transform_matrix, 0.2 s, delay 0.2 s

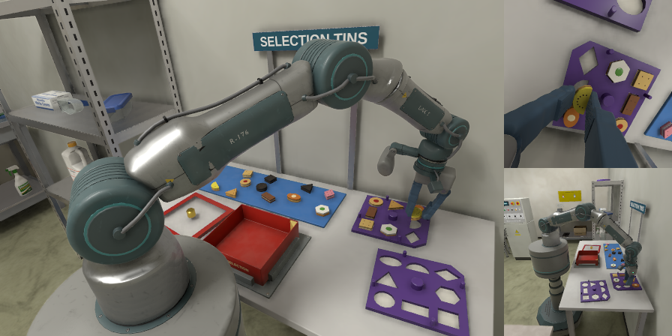R 550 -465 51, 1 14 -99, 14 98 14, 23. Base. Camera -234 -356 611, 80 37 -48, 36 -93 -11
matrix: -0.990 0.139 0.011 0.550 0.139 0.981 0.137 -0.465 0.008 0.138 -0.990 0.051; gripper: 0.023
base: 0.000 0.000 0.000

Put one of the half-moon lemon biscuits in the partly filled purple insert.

matrix: -0.988 0.156 0.012 0.550 0.156 0.978 0.138 -0.467 0.010 0.138 -0.990 0.046; gripper: 0.020
